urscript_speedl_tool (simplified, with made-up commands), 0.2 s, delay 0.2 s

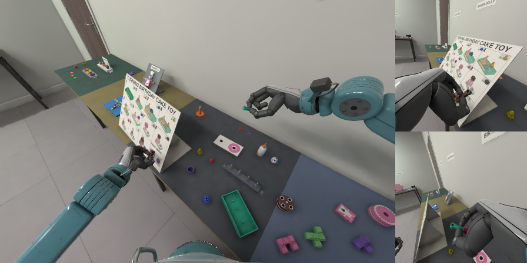R 151 280 337, -77 64 -3, -3 0 100, 0, tips 18 35 106, 19 56 108, 7 43 69. L -172 461 291, 57 68 45, 62 1 -79, 0, tips 18 -35 106, 19 -56 108, 7 -44 69. Base. Head 0 48. Camera 604, 0 74 67, 100 0 0

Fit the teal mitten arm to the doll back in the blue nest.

right: speedl(in_tool([0.000, 0.000, 0.000, 0.00, 0.00, 0.00]), a=5)
right: rq_move(255)
right: set_thumb([0.000, 0.000, 0.000])
right: set_index([0.000, 0.000, 0.000])
right: set_middle([0.000, 0.000, 0.000])
left: speedl(in_tool([0.000, 0.000, 0.000, 0.00, 0.00, 0.00]), a=5)
left: rq_move(254)
left: set_thumb([0.000, 0.000, 0.000])
left: set_index([0.000, 0.000, 0.000])
left: set_middle([0.000, 0.000, 0.000])
set_base([0.130, 0.242, -0.12])
set_head([0.00, 0.00])
